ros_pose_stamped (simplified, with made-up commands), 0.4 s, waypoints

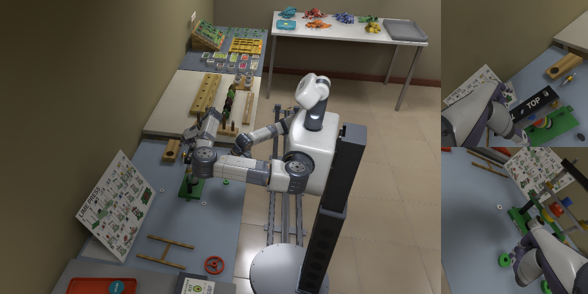R 437 -98 807, 0 0 -100, 76 65 0, 0, tips 21 44 80, 18 48 125, 6 43 74, -10 40 67, -22 39 60. L 594 -27 1023, 1 0 -100, -98 -18 -1, 72, tips 15 12 123, 15 -106 124, 6 -44 74, -10 -40 66, -22 -39 60. Base. Camera 26 1223 2088, 25 -75 -62, -94 -33 2
right_pose: {position: {x: 0.4370, y: -0.0983, z: 0.8071}, orientation: {x: -0.416, y: -0.909, z: 0.002, w: 0.000}}
right_gripper: {position: 0.0000}
right_thumb: {thumb_x: 0.0210, thumb_y: 0.0441, thumb_z: 0.0802}
right_index: {index_x: 0.0177, index_y: 0.0477, index_z: 0.1245}
right_middle: {middle_x: 0.0064, middle_y: 0.0433, middle_z: 0.0745}
right_ring: {ring_x: -0.0104, ring_y: 0.0398, ring_z: 0.0666}
right_little: {little_x: -0.0223, little_y: 0.0389, little_z: 0.0599}
left_pose: {position: {x: 0.5943, y: -0.0270, z: 1.0229}, orientation: {x: -0.767, y: 0.641, z: -0.005, w: 0.005}}
left_gripper: {position: 0.0715}
left_thumb: {thumb_x: 0.0149, thumb_y: 0.0118, thumb_z: 0.1230}
left_index: {index_x: 0.0150, index_y: -0.1056, index_z: 0.1237}
left_middle: {middle_x: 0.0062, middle_y: -0.0438, middle_z: 0.0744}
left_ring: {ring_x: -0.0097, ring_y: -0.0403, ring_z: 0.0658}
left_little: {little_x: -0.0216, little_y: -0.0391, little_z: 0.0596}
base: {forward: 0.0000, left: 0.0000, turn_left: 0.000}

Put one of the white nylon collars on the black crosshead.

right_pose: {position: {x: 0.4369, y: -0.0982, z: 0.8072}, orientation: {x: -0.416, y: -0.909, z: 0.002, w: 0.000}}
right_thumb: {thumb_x: 0.0216, thumb_y: 0.0441, thumb_z: 0.0804}
right_index: {index_x: 0.0169, index_y: 0.0479, index_z: 0.1249}
right_middle: {middle_x: 0.0065, middle_y: 0.0430, middle_z: 0.0749}
right_ring: {ring_x: -0.0104, ring_y: 0.0399, ring_z: 0.0664}
right_little: {little_x: -0.0219, little_y: 0.0389, little_z: 0.0604}
left_pose: {position: {x: 0.5120, y: -0.0035, z: 1.0207}, orientation: {x: -0.764, y: 0.644, z: -0.026, w: 0.036}}
left_gripper: {position: 0.0369}
left_thumb: {thumb_x: 0.0154, thumb_y: -0.0122, thumb_z: 0.1120}
left_index: {index_x: 0.0156, index_y: -0.0789, index_z: 0.1095}
left_middle: {middle_x: 0.0061, middle_y: -0.0435, middle_z: 0.0747}
left_ring: {ring_x: -0.0097, ring_y: -0.0402, ring_z: 0.0658}
left_little: {little_x: -0.0211, little_y: -0.0393, little_z: 0.0591}
